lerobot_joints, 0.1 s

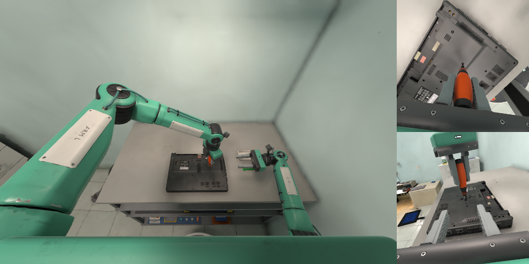R joints 10 17 6 79 -81 99 -90, 526 -229 118, -1 99 -12, 100 1 0, 50. L joints 92 2 -121 88 94 -59 -159, 528 -70 135, 0 0 -100, -89 -45 0, 26. Torso joints 768. Base. Head 0 46. Camera 136 -2 760, 69 0 -72, 0 -100 0
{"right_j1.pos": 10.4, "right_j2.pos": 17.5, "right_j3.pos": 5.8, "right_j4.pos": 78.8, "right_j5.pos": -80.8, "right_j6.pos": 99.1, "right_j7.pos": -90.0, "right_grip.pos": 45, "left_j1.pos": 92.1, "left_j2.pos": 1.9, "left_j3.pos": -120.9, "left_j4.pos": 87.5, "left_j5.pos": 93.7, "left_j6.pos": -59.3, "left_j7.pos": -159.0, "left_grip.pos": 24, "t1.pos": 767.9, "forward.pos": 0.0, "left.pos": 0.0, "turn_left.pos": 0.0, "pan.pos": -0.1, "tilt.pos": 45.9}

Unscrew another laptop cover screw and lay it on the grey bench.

{"right_j1.pos": 10.4, "right_j2.pos": 17.5, "right_j3.pos": 5.8, "right_j4.pos": 78.8, "right_j5.pos": -80.8, "right_j6.pos": 99.1, "right_j7.pos": -90.0, "right_grip.pos": 45, "left_j1.pos": 91.4, "left_j2.pos": 1.8, "left_j3.pos": -121.1, "left_j4.pos": 87.0, "left_j5.pos": 93.2, "left_j6.pos": -59.0, "left_j7.pos": -159.1, "left_grip.pos": 0, "t1.pos": 767.9, "forward.pos": -0.1, "left.pos": -0.1, "turn_left.pos": 0.0, "pan.pos": -0.1, "tilt.pos": 45.9}
